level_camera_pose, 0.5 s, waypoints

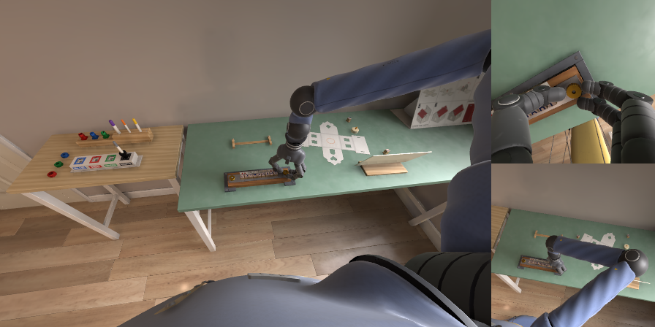R 177 665 472, 0 100 -1, 90 0 -43, 20, tips 0 -23 159, 15 22 161, -15 17 160. Base. Camera 1497, 0 78 62, 100 0 0
R544666368500600499590500457020t500500500i500500500m500500500 B500500500

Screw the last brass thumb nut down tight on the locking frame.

R544667369500600499551499414000t500505499i500496499m500495500
